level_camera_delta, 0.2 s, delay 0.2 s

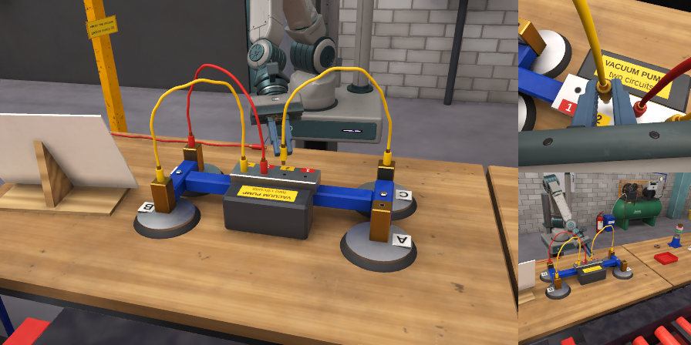R 31 449 897, 12 65 -75, -99 0 -16, 15. Base. Camera 606, -2 49 87, 100 4 0

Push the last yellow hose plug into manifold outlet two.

R501509497499499500486 B500500500
